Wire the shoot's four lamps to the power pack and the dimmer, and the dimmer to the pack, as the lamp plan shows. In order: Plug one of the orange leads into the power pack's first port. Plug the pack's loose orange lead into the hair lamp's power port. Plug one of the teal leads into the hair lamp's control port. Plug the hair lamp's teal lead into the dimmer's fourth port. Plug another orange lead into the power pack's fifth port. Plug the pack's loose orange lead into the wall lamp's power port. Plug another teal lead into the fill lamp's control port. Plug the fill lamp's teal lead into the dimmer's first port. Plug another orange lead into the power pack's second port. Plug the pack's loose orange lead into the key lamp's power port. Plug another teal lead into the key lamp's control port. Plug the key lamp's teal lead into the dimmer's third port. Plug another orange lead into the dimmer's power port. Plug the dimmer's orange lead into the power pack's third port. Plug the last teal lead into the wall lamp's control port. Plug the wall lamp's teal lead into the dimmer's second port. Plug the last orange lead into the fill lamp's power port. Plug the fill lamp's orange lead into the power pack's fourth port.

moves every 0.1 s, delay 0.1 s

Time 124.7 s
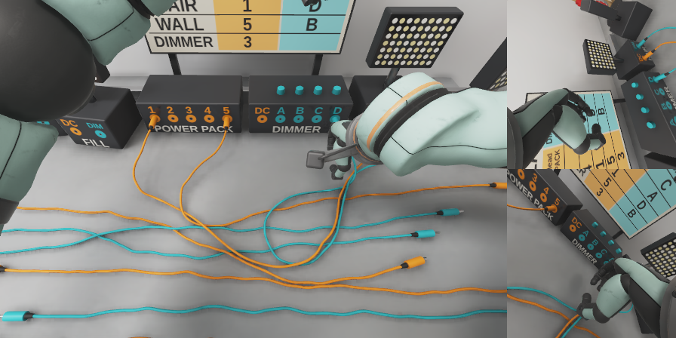C552 R534582315500600500506500600010t515523590i514556592m506537563e606537277 L523533352464582545421500438009t515476591i515446592m506464562e458521290 E500534

R498498499
hold
hold
B500499500
B500493500
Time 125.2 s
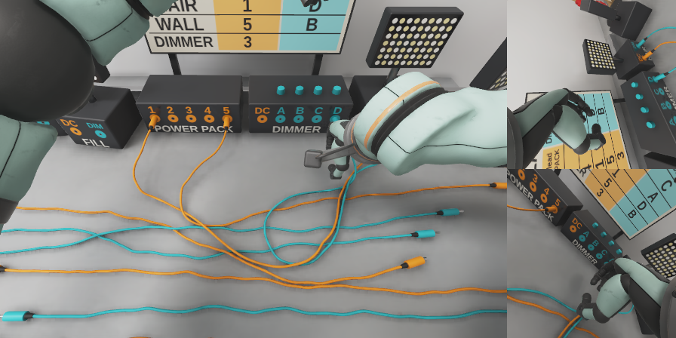C552 R533582315500600500506500600010t515523590i514556592m506537563e606537278 L523533352464582545421500438009t515476591i515446592m506464562e458521290 E500534

B500482500
B500471500
B500462500
B500454500
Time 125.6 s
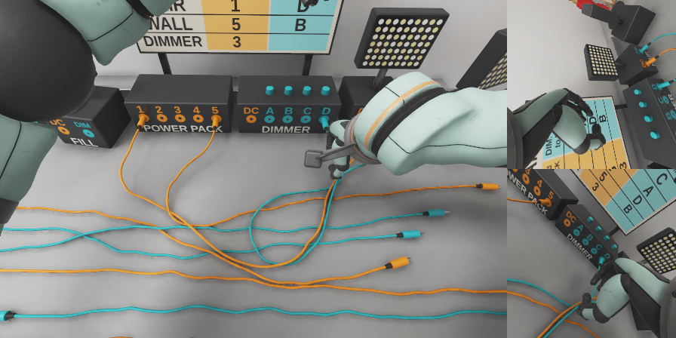C552 R534581315500600500506500600010t515523590i514556592m506537563e605537278 L524533352465582545421500438009t515476591i515446592m506464562e457521290 E500534

B500447500
B500441500
B500437500
B500435499
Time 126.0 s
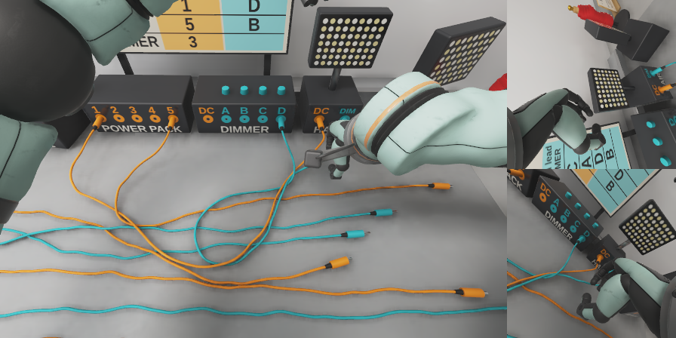C552 R534581315500600500506500600010t515523590i514556592m506537563e603537278 L523533352465582545421500438009t515476591i515446592m506464562e455521290 E500534

B500434499
B500435500
B500438500
B500442500
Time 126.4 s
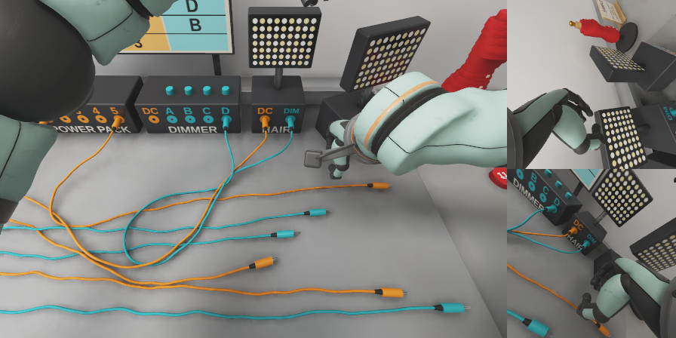C552 R533582315500600500506500600010t515523590i514556592m506537563e602537278 L523533352464582545421500438009t515476591i515446592m506464562e454521290 E500534

B500448500
B500456499
B500464499
B500473500
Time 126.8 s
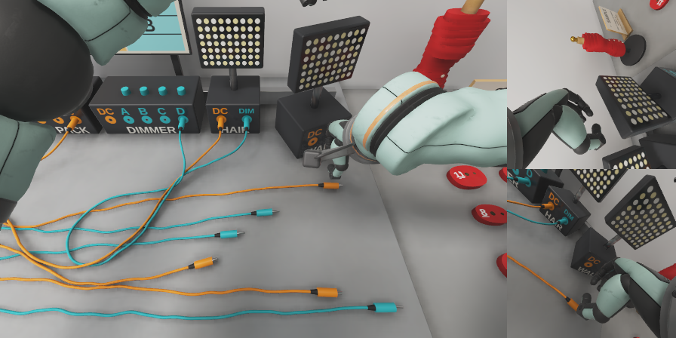C552 R533582315499600500506500600010t515523590i514556592m506537563e602537278 L523533352464582545421500438009t515476591i515446592m506464562e454522290 E500534

B500484500
hold
hold
hold
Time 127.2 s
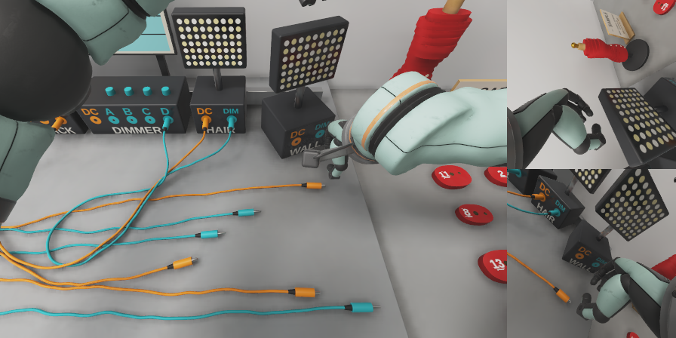C552 R532582315500600500506500600010t515523590i514556592m506537563e604537278 L522533352464582545421500438009t515476591i515446592m506464562e456522290 E500534

hold
hold
hold
hold
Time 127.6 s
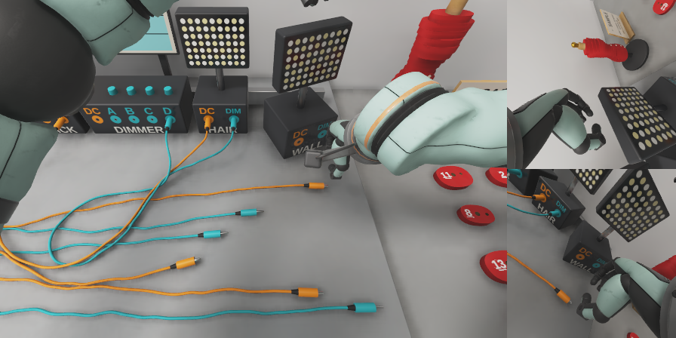C552 R533582315500600500506500600010t515523590i514556592m506537563e606537278 L523533352464582545421500438009t515476591i515446592m506464562e457521290 E500534

L497498499
hold
hold
R496508499
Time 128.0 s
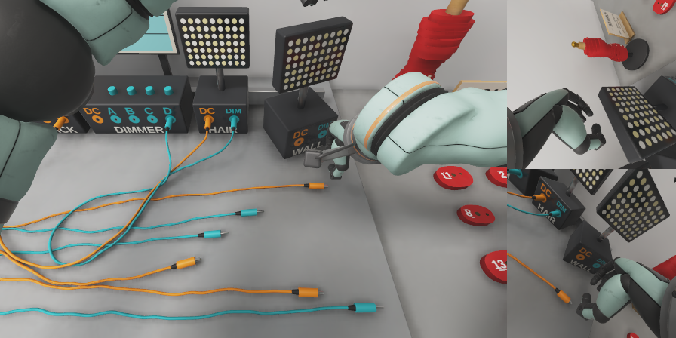C552 R533582315500600500506500600010t515523590i514556592m506537563e606537278 L523533352464582545421500438009t515476591i515446592m506464562e458521290 E500534

R492518500
R490526500500499500500
R490530500
R493527500
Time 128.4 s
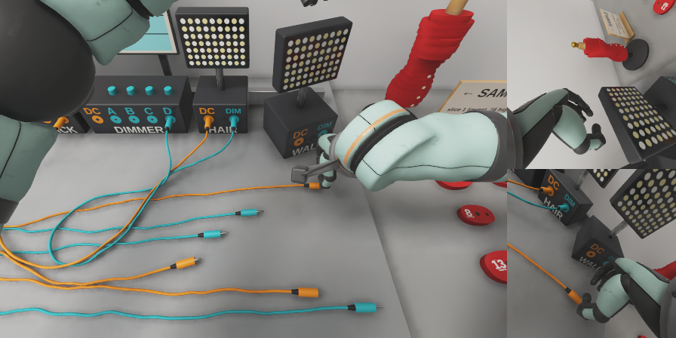C552 R530591315500600500505500600010t515523590i514556592m506537563e604542280 L523533352464582545421500438009t515476591i515446592m506464562e458521290 E500534

R496522499
R498516498
R499509498
R499504499
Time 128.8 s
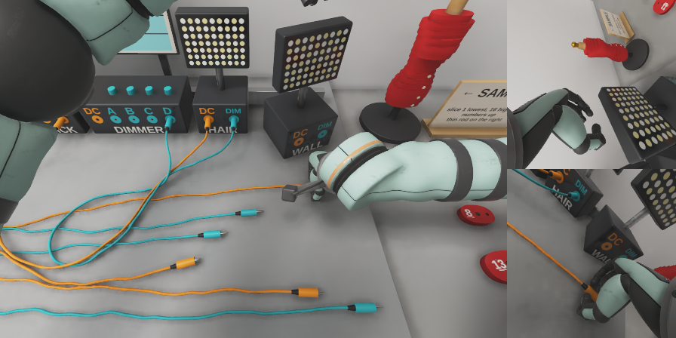C552 R529600315500600500505500600010t515523590i514556592m506537563e602550281 L523533352464582545421500438009t515476591i515446592m506464562e458521290 E500534

hold
hold
Rt500502500i500498500
Rt500504500i501496500
hold
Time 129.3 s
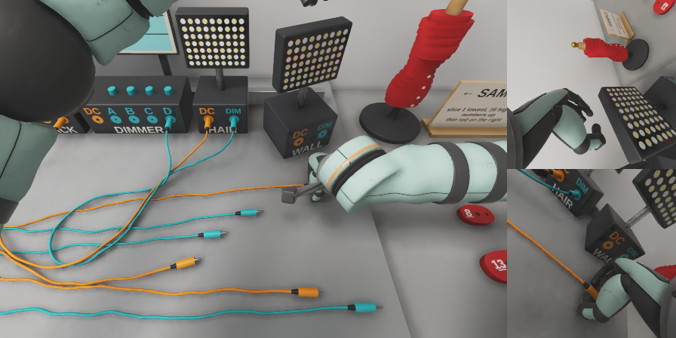C552 R529601316500600500505500600009t515524590i515554591m506537563e602551281 L523533352464582545421500438009t515476591i515446592m506464562e458522290 E500534

Rt500503500i500496501
Ri500496501
Rt500502501i500496501
Rt500501499i500498499m500500499
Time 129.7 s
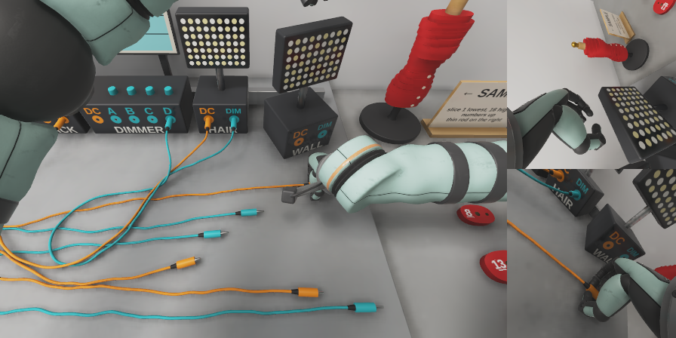C552 R529601316500600500505500600003t515527590i515549591m506537563e602551281 L523533352464582545421500438009t515476591i515446592m506464562e458522290 E500534

Rt501510494i502491494m500500497
Rt502518489i504484489
Rt503519488i504483488m500500497
Rt503519489i504482489m500500497
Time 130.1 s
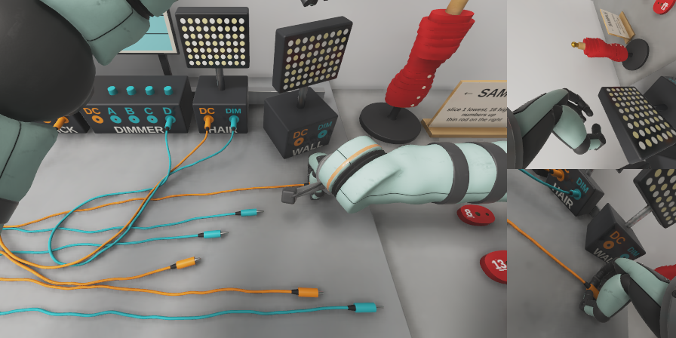C552 R529601315500600500505500600000t515529589i516548590m506537560e602551281 L523533352464582545421500438009t515476591i515446592m506464562e458521290 E500534

hold
Rm500500497
Ri504482488
hold
R499498499i504482487m500500498
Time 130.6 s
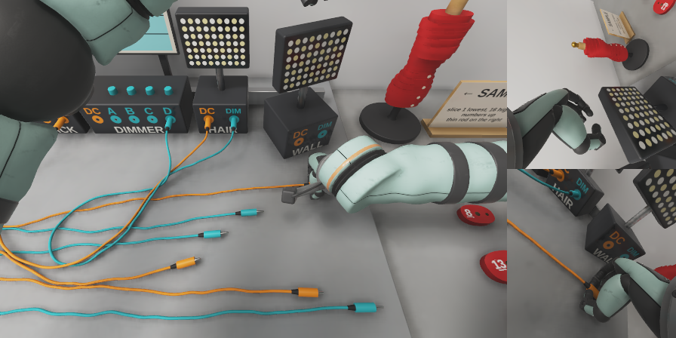C552 R529601315500600500505500600000t515530589i516548590m506537556e602551281 L523533352464582545421500438009t515476591i515446592m506464562e458521290 E500534

R499493499 L499500498
R499484499 L499501498
R499471499500498500500m500501498 L499501498
R499463499500494500500 L499501498
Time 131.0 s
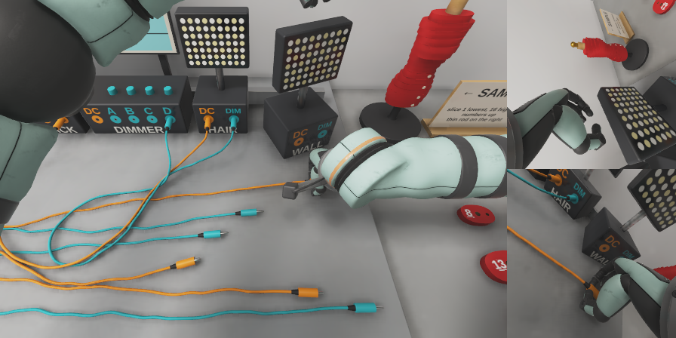C552 R529597315500600500504500600000t515530589i516547590m506537554e602549281 L523533352464582545421500438009t515476591i515446592m506464562e457522290 E500534

R499465500501482502500 L499501498
R499472502503471504500 L499502498
R499483503504466505500 L500503498
R498492503504464505500 L499503499
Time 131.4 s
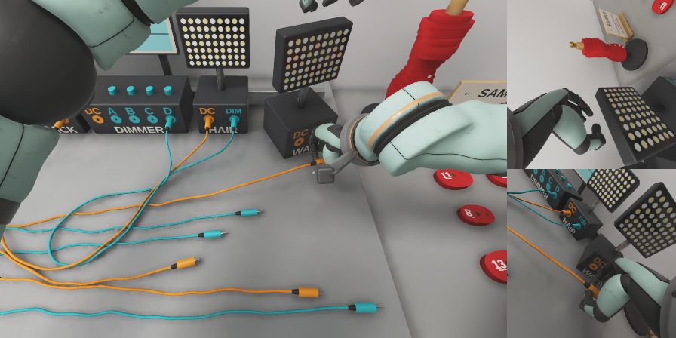C552 R529584316496600502473497596001t515530589i516547590m506538553e608543276 L524535352464582545421500438009t515476591i515446592m506464562e457523291 E500534

R498496503503463505500 L498504499
R498496503503463505500 L498504499
R498496503504463505500 L499504498
R498497503504463506500 L499504498
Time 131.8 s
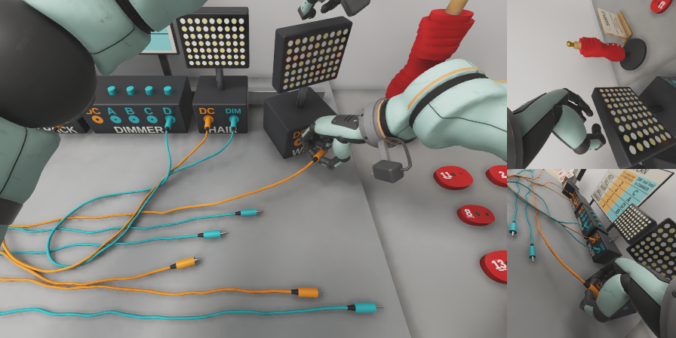C552 R528582318488599502426490567001t515530589i516547590m506538553e615547269 L523537352464582545421500438009t515476591i515446592m506464562e456524291 E500534

R497497503503464506500 L499503499
R497497503503464505500e485524513 L498503499
R497497503504463505500 L498502499
R497498502503464505500 L498501498
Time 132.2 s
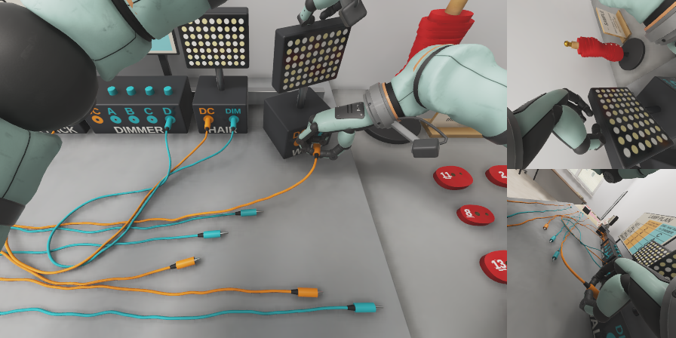C552 R527581319480598498403480517001t515530589i516547591m506538553e613555271 L523539352464582545421500438009t515476591i515446592m506464562e456525292 E500534

R498499502503469504500 L499501498
R498502503503475503500 L499501498
R499511505502482502500 L499501498
R501519508501488501500 L499502499
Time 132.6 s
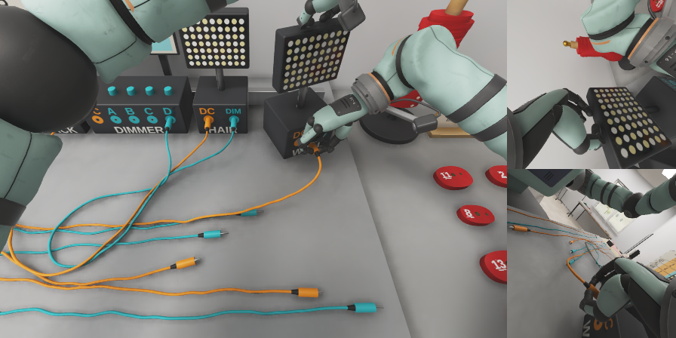C552 R526582321475597492407474474000t515530589i516547591m506538553e604560278 L523540352464582545421500438008t514476591i515445592m506464562e456526292 E500534

R501520509501494500500 L499503499
R500517508 L499504499
R499510508500500499500 L499505499t501500500i500501500
R497504507
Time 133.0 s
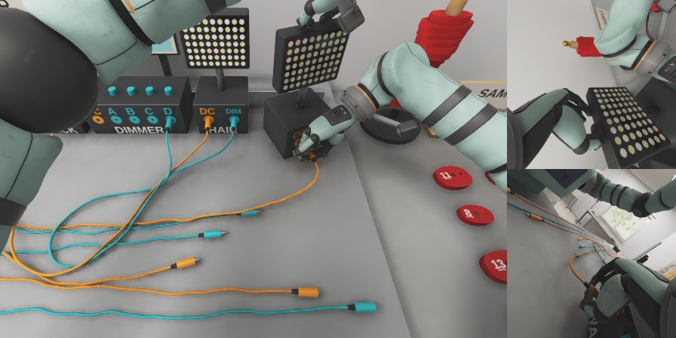C552 R527591325475596491410473466000t515530589i516547591m506538553e599565281 L523540352464582545421500438008t514475590i515445591m506464562e456526292 E500534

R497500504 L499506499i500501501
R499499501 Lt501498500i500502500
L500505499t501495499i501505499m500500498
Lt502491497i502509497m500500497
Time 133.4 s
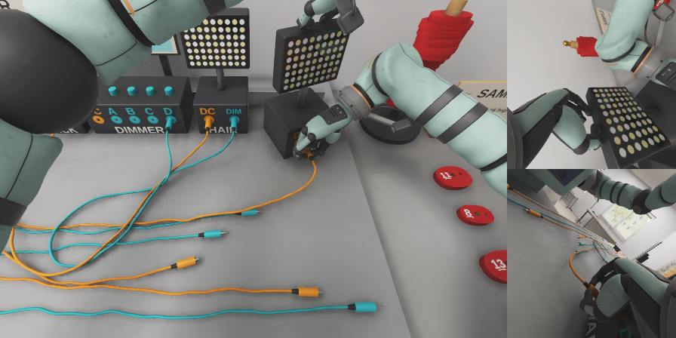C552 R526592327476597490410474466000t515530589i516547591m506538553e597565282 L523541352465582545422501438008t514475590i515445590m506464562e456526292 E500534

Lt502490497i502510497
Lt502494498i501506499m500500497
R500497500 Lt501500500i500502501m500500497
Lt500504502i499499503
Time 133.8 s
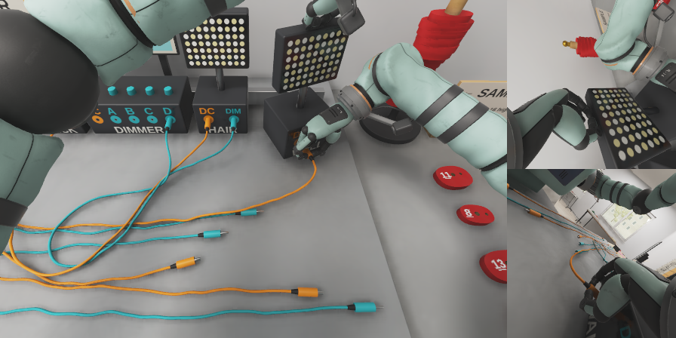C552 R526592327476597491410474466001t515530589i516547591m506538553e597565282 L524541352465582545421500438000t515465586i516453587m506464558e455526292 E500534

Lt500506503i499497503m500500497
Lt500506503i499496503
Lm500499498
Lt500505502i499496503m500499500
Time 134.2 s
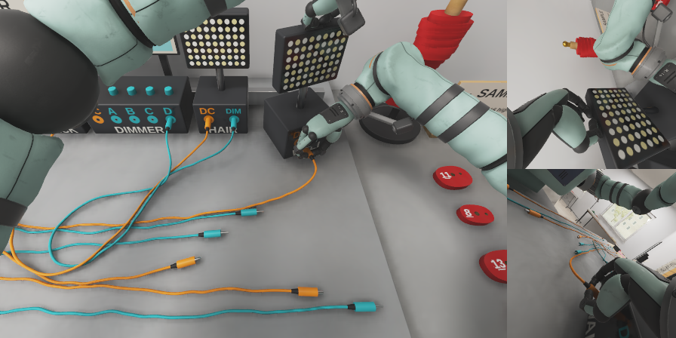C552 R526591327476597491410474466001t515530589i516548591m506538553e597565282 L524541352465582545421500438000t514469588i516451588m506463555e456526292 E500534

Lm500500502
Li499496503m500500503
Lt500504502m500500503
R499499500 Li499495503m500500503
R498499502
R497499503
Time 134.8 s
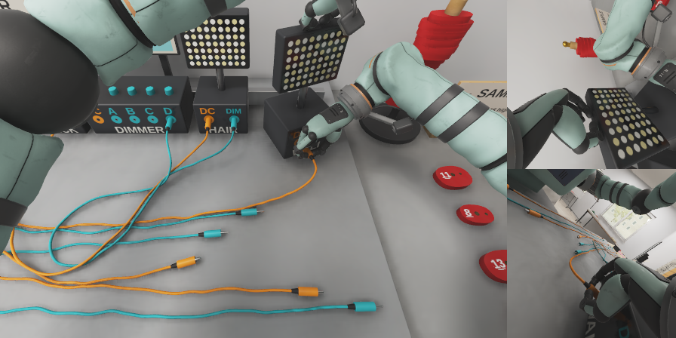C552 R526591327476597491410474466001t515530589i516547591m506538553e597565282 L524541352465582545421500438002t514472588i516451588m506463558e456526293 E500534

R497499504500499500500 Lt501503502m499500501
R498499504
R498499505 Lm500500501
R498499505 Lm500500501
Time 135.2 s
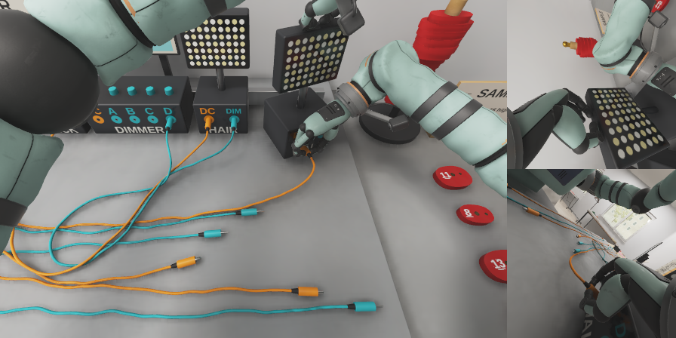C552 R525591329476596490410474465001t515530589i516548591m506538553e595565284 L524541352465582545421500438003t514472588i516450589m505463560e456526293 E500534

R498499505501500499500
R498499506
R498500507500500500500
R497500508
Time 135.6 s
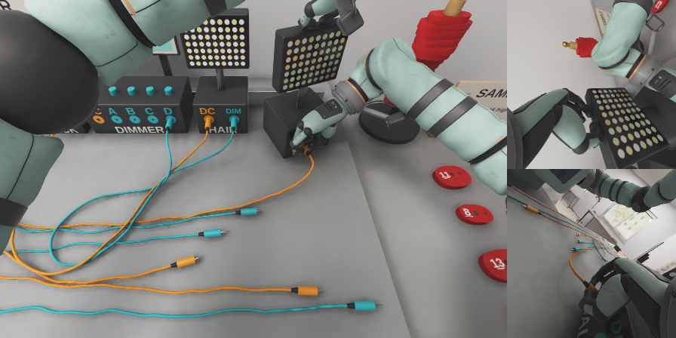C552 R525591331476597491410475465001t516530589i516548591m506538553e593565285 L524541352465582545421500438003t514472589i515450589m505463561e455527293 E500534

R497500508
R498499507
hold
hold
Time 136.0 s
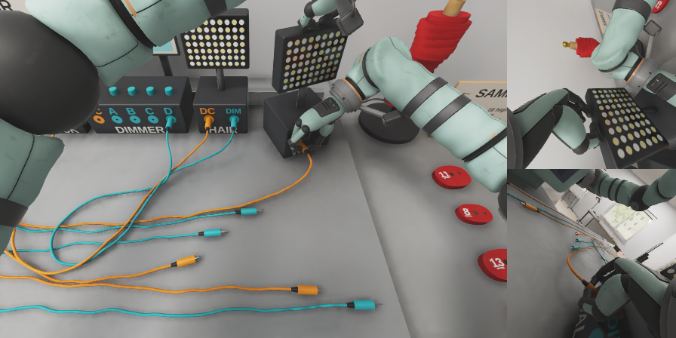C552 R524592333476597491410474464000t518530589i516548591m506538553e591565287 L523541352465582545421500438004t514473589i515449589m505463561e456527293 E500534

R500499501t499516490i503484489 L499500500
R500499498500500500500t499507496i501492496 L499496499m500500501
Rt501500500i500499500 L499495499t500503501i499496502
R500498499t500499500i500501500 Lt500503501i499496501m500500501
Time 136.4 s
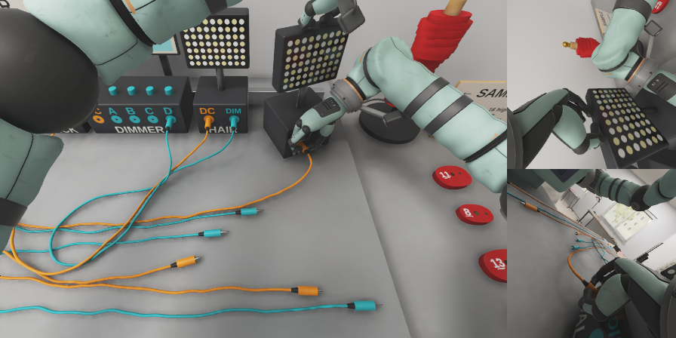C552 R524592332476597492410474464001t518530589i516548591m506538553e592565285 L524540352464582545421500438006t514474590i515447591m505463561e456526292 E500534

Rt500498500i500501500 Lt500503500m500500501
Rt500498500i500501499 Lt500502500
Rt500496500i500502499
Rt500497500i500502499
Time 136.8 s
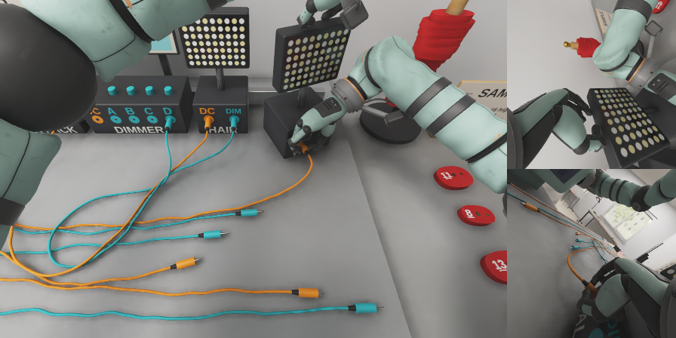C552 R524591331476597491410474464005t518527589i515551591m506538553e592564284 L524539351464582545421500438011t514477590i514443592m505463562e456525292 E500534

Rt500499500
R500497498 L498498498
R502491497t499500500i500501500m500499502 L499494497
R504483494t498500501i500501501m500500505 L499490496
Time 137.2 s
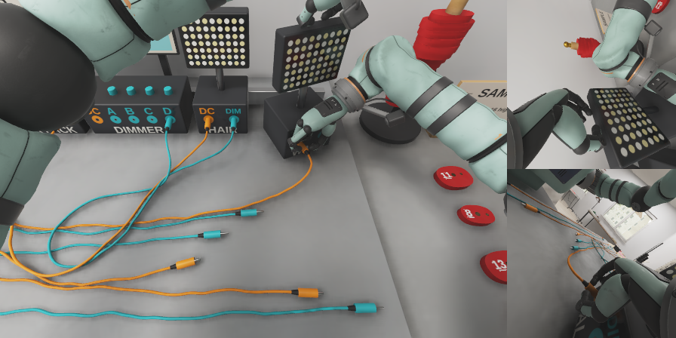C552 R525591331476597491410474464007t518525589i515553590m506538553e592564284 L523539351464582545421500438012t514478590i514443592m505463562e455525292 E500534

R507477484t497499501m500500505 L496488496500501500500
R508475473499502500500i499501501m499500505 L492487496500503500500
R501479469498513498500m499499504 L485488497501505499500
R492486470497525496500t499498500i499502500m500499504 L477491499501507500500t500498500i500502500
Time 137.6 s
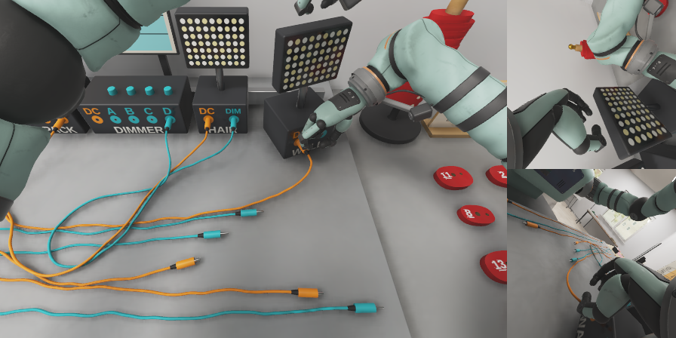C552 R528581323476597492409475468008t515525590i515554591m505537559e599561281 L521534350466582546419500441012t514478590i514443592m505463562e454523291 E500534

R485493476497531496500m500500502e525489482 L470495502500509500500t500496499i501504498
R481498484497533496500m500500502e517486488 L468497503499510500500t500498500i500502500
R480500487497535496500e509485494 L466498504499510500500t501496499i501504498m500500499
R480501487497535496500 L466499504499510500500t501491496i502509496m500500497
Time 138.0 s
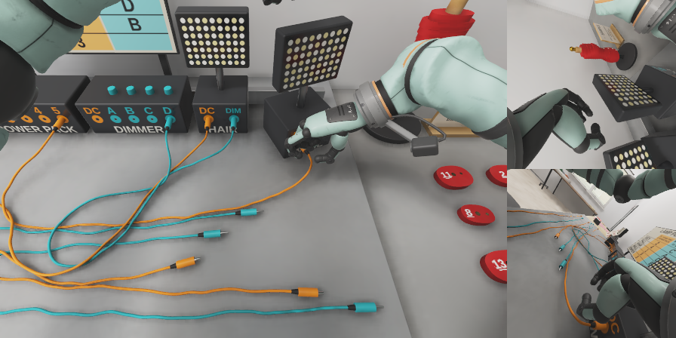C552 R521579314482598498403482515010t515523590i514556592m505537562e610555273 L509532351473582551412500453008t514475590i515446591m505463562e441526293 E500534

R480500486497534496500 L466499503500510500500t500501500i500501500m500500501
R480500486497534496500 L466498503500510500500t500504502i499496502m500500501
R480500487497535496500 L465499504500510500500m500500502
R480500487497535496500 L466499504499510500500
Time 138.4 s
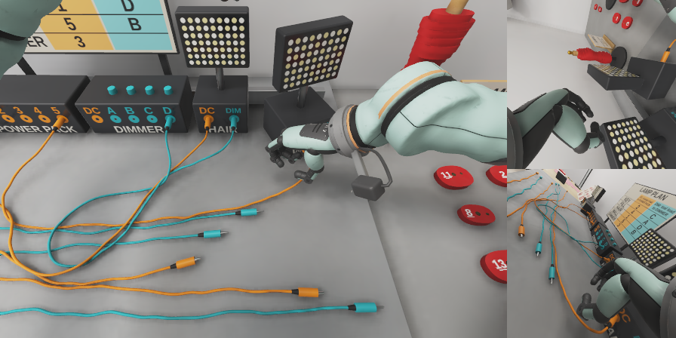C552 R514580309489599501423490563010t515523590i514556592m505536562e609547275 L495532353481582555406500467006t515474590i515447591m505464562e427530293 E500534

R480500487497535496500 L467499503499510500500
R480500488497535495500 L469499503500510500500
R481504487497534495500 L473499502500508500500
R483510488498530495500 L478499501500506500500
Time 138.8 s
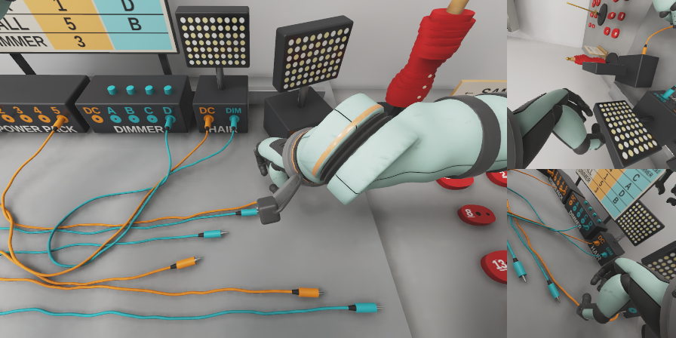C552 R505581304496600501465498594010t515523590i514556592m505536562e593538286 L481532355490582557402500482008t515476591i515446591m505464563e416535290 E500534

R489515492499520497500 L484498501500505500500
R495518496500509499500 L490498501500504500500
R500512498500503499500 L496499500
hold
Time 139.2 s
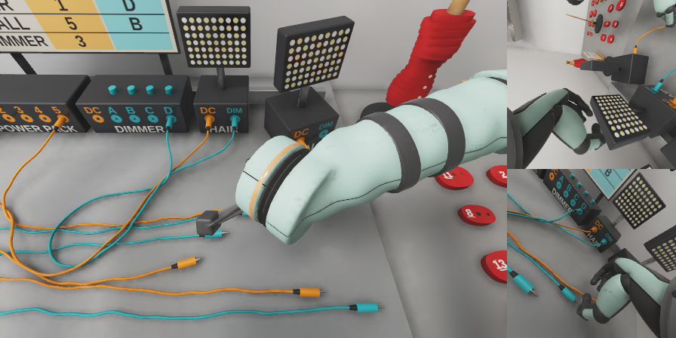C552 R502588301500600500490500599010t515523590i514556592m505536562e577532292 L475532356494582557401501489008t515476591i515446591m505464563e413536289 E500534

hold
R500498498
hold
hold
hold
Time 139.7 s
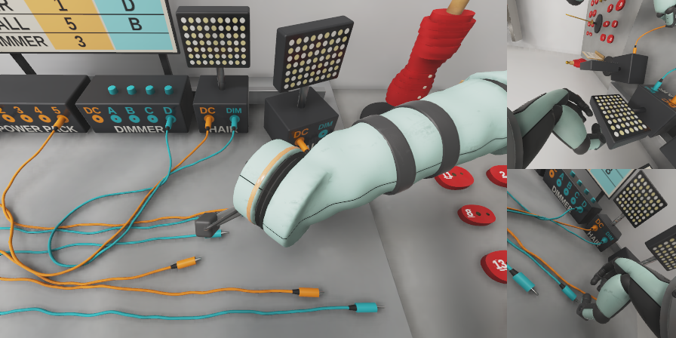C552 R502589301500600500490500599010t515523590i514556592m505536562e576533292 L475533356494582557401500489008t515476591i515446591m505464563e412536289 E500534

hold
hold
R501499498 L502498498
L503498498
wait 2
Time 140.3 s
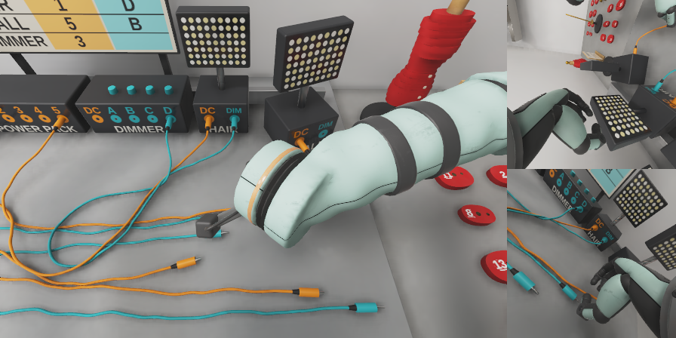C552 R502589301500600500490500599010t515523590i514556592m505536562e576533292 L475532356494582557401500489008t515476591i515446591m505464563e412536289 E500534

R499500499
R494505496
R488511494499501501500
R488516495
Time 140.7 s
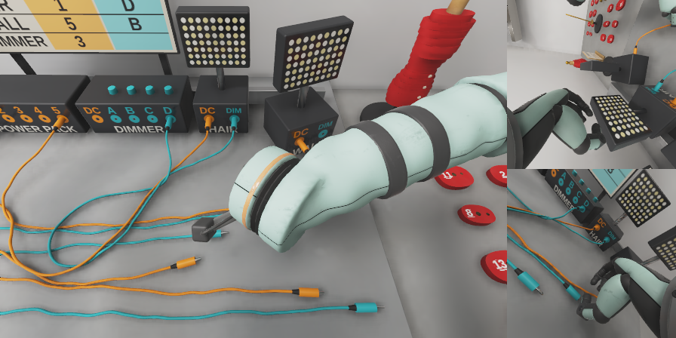C552 R500591300500600500490500600010t515523590i514556592m505536562e575533293 L475532356494582557401500489008t515476591i515446591m505464563e412536289 E500534

R492519496
R497516497e497519502
R500509497
R501504495
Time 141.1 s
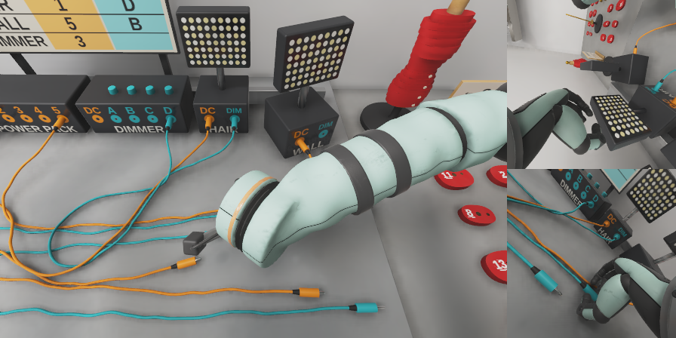C552 R497599299500600499491501600010t515523590i514556592m505536562e570539294 L475532356494582557401500489008t515476591i515446591m505464563e413536289 E500534

R501501494
R501499493
R501500493
R501502495
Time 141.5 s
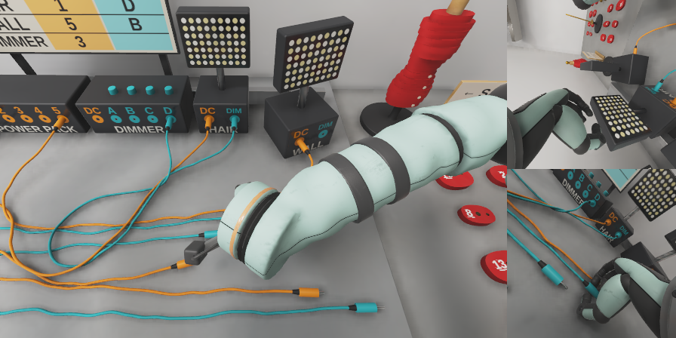C552 R497600297500600499491501600011t515523590i514556592m505536562e570540294 L475533356494582557401500489008t515476591i515446591m505464563e412536289 E500534

R500504497
hold
hold
Rt500502501i500498501
Rt500505501i501496501
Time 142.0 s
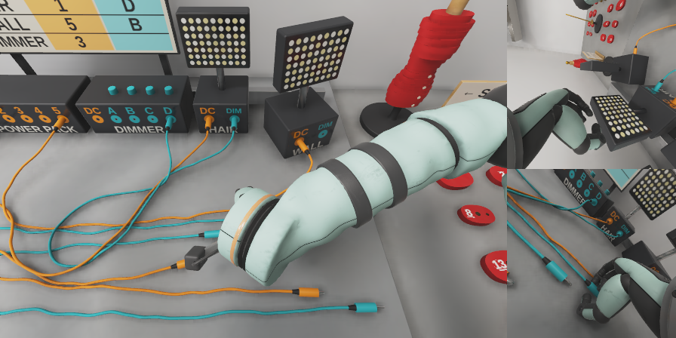C552 R497601296499600500491500600010t515523590i514556591m505536562e569541294 L475533356494582557401500489008t515476591i515446591m505464563e412536289 E500534

Rt500504500
R501501498500500500500i501495500
Rt500502499i500495500
hold
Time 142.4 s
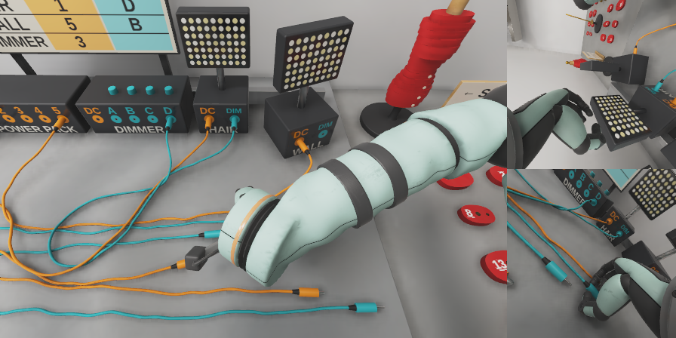C552 R497601296499600500491500600004t515527590i515552591m505536562e569541294 L475533356494582557401500489008t515476591i515446591m505464563e412536289 E500534

Rt500502500
Rt500505497i501493497m500500499
Rt502514492i503485491m500500497
R500500499t503520487i505480486
